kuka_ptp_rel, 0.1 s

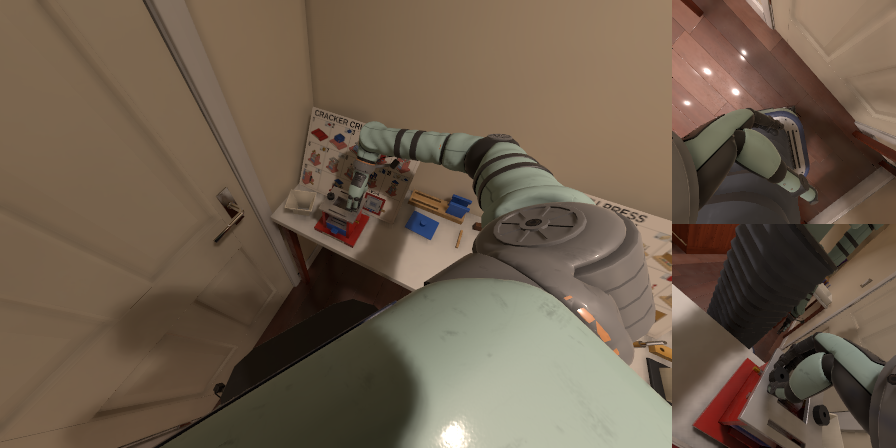R joints 44 58 -58 76 140 -96 -74, 401 -299 996, -2 -2 -100, -49 87 -1, 17, tips 11 24 104, 19 52 105, 4 55 105. L joints -7 9 -23 31 93 -17 67, 160 204 618, 53 -68 -51, 27 -43 86, 81, tips 13 10 103, 18 -89 104, 3 -90 105. Torso joints 444. Base. Head -29 57. Camera 53 -35 1563, 47 -26 -84, -48 -88 0

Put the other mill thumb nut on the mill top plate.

R: PTP_REL {A1 -2.63, A2 2.33, A3 1.60, A4 3.46, A5 -2.41, A6 7.67, A7 4.60}
R: GRIP(2.3)
L: PTP_REL {A1 -0.06, A2 0.02, A3 -0.07, A4 0.10, A5 -0.10, A6 0.06, A7 0.11}
